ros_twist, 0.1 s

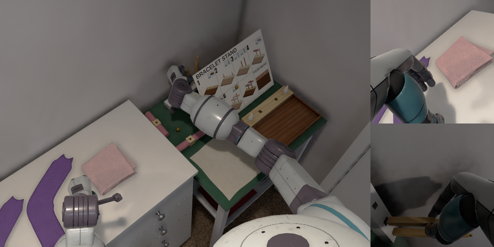R 961 -373 134, 25 -77 -58, 97 18 17, 0, tips 21 45 153, 24 74 154, 9 55 79. L 561 241 265, 0 0 -100, -100 0 0, 60, tips 21 -18 153, 30 -98 154, 6 -98 154. Base. Camera 42 192 1364, 47 -28 -83, -51 -86 0

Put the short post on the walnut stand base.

right_twist: {linear: {x: -0.096, y: 0.138, z: 0.120}, angular: {x: 0.00, y: 0.00, z: 0.00}}
right_gripper: {position: 0.000}
right_thumb: {thumb_x: 0.000, thumb_y: 0.000, thumb_z: 0.000}
right_index: {index_x: 0.000, index_y: 0.000, index_z: 0.000}
right_middle: {middle_x: 0.000, middle_y: 0.000, middle_z: 0.000}
left_twist: {linear: {x: 0.000, y: 0.000, z: 0.000}, angular: {x: 0.00, y: 0.00, z: 0.00}}
left_gripper: {position: 0.060}
left_thumb: {thumb_x: 0.000, thumb_y: 0.000, thumb_z: 0.000}
left_index: {index_x: 0.000, index_y: 0.000, index_z: 0.000}
left_middle: {middle_x: 0.000, middle_y: 0.000, middle_z: 0.000}
cmd_vel: {linear: {x: 0.000, y: 0.000}, angular: {z: 0.00}}
